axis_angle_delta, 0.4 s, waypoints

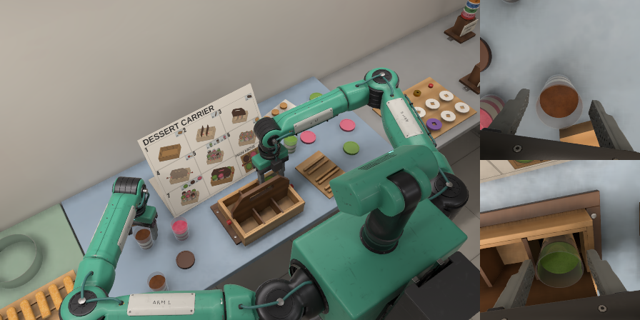R 491 -37 79, -16 1 -99, 1 -100 -1, 66. L 551 411 72, -9 9 -99, 70 71 0, 74. Base. Camera -158 456 1280, 52 -30 -80, -53 -84 -3

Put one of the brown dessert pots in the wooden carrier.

right position: 0.0 0.0 0.5; rotation: 0.09 -0.14 0.99 0.5; gripper: 7.4
left position: 0.0 0.0 0.5; rotation: -0.33 -0.63 -0.71 0.2; gripper: 4.9
base: 0.0 0.0 0.0
